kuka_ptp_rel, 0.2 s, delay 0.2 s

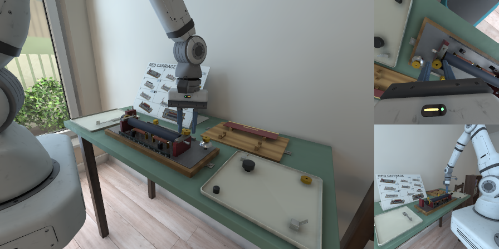R joints 1 19 126 0 35 129, 471 -4 97, 0 0 -100, -77 64 0, 31. Torso joints 467. Base. Camera 179 -402 307, 55 75 -37, 81 -58 4

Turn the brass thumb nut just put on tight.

PTP_REL {A1 -0.03, A2 0.08, A3 -0.10, A4 0.04, A5 0.08, A6 -22.24}
